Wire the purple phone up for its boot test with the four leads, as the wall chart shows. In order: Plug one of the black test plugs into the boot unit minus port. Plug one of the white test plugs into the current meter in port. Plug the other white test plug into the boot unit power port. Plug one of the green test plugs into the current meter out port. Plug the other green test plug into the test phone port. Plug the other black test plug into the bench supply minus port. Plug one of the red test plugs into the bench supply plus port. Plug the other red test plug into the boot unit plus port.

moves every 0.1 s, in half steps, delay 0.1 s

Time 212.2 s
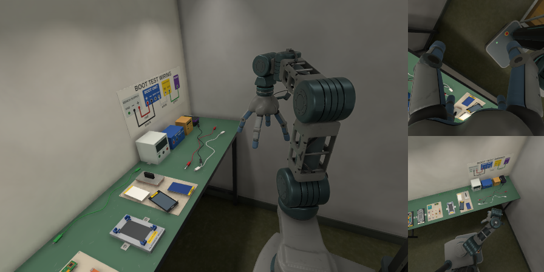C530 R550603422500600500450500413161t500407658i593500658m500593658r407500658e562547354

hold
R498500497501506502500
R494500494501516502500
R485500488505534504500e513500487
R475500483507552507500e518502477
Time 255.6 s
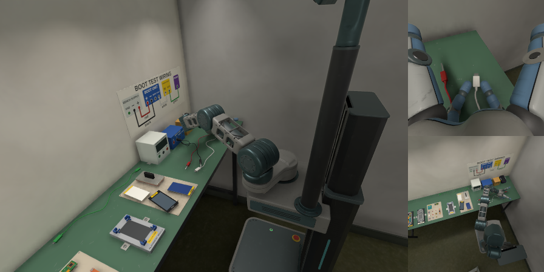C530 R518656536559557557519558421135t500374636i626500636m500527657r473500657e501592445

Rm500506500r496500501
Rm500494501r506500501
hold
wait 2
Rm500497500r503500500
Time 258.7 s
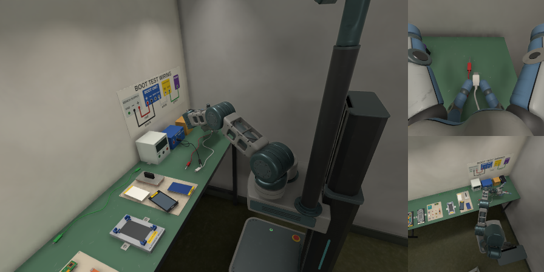C530 R504647537533557575550557435131t500374636i626500636m500524658r477500659e511585433

R491502501
R497502499500498500500
hold
R500500500
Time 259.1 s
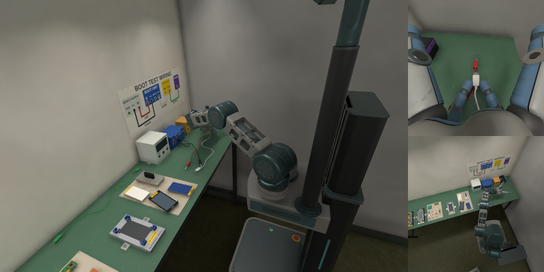C530 R501649537526557578555557439131t500374636i626500636m500524658r477500659e513584432

hold
hold
hold
R504500507
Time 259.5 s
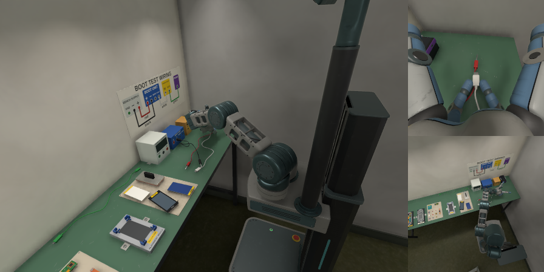C530 R501649537526557578555557439131t500374636i626500636m500524658r477500659e513585432

R505500516
R510500531498498501500
R515500545499498503500
R521502555499500503500
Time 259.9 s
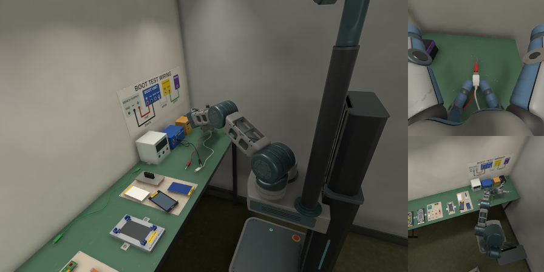C530 R503649543526558578555558439131t500374636i626500636m500524658r477500659e513585436

R519506556499500503500
R512514542
R508518523
R504516510
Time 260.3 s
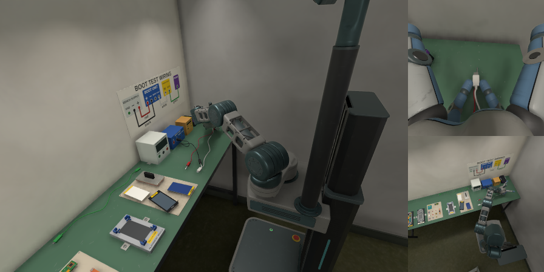C530 R506652552525558577554558439131t500374636i626500636m500524658r477500659e513588442

R500508504
R500504500
hold
hold
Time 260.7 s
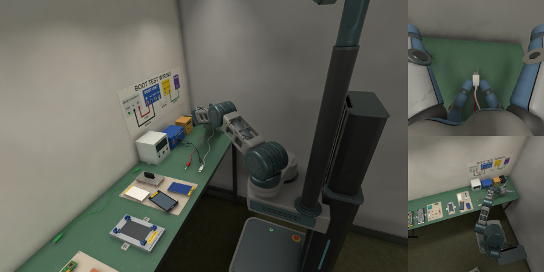C530 R506653552525558577554558439131t500374636i626500636m500524658r477500659e513588443

hold
Rm500506500r494500500
Rm500507500r493500500
Rm500506499r494500499
hold
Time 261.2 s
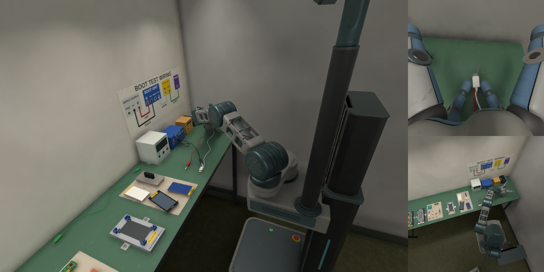C530 R506653552525558577554558439136t500374636i626500636m500528658r472500659e513588442

Rm500500499r500500499
Rm500499500
hold
Rm500499500
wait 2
R501496497496498500500
R499496491492496503500
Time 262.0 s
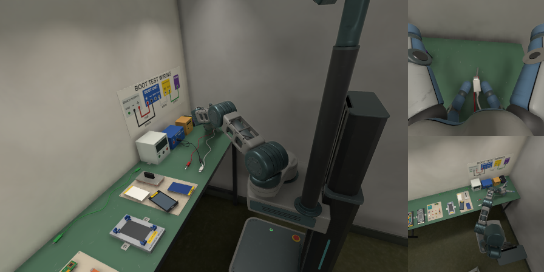C530 R506652552524559577554557439136t500374636i626500636m500529658r471500658e513588442

R498498482484492505500
R497504476475490506500
R498508475474490507500
R499512479477490505500
